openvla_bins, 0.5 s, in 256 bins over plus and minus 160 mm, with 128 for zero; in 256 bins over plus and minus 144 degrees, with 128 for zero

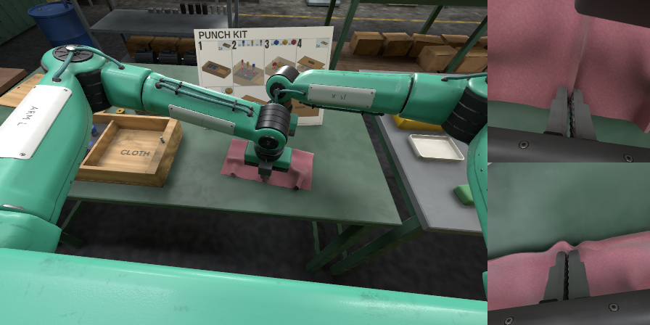R 90 -47 664, -4 70 71, 97 20 -14, 2. L 63 34 603, 3 51 86, 97 19 -15, 5. Base. Head 6 53. Camera 1320, 0 -60 -80

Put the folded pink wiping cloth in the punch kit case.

128 95 85 128 128 128 5 128 94 83 128 127 128 0 128 128 128 128 128
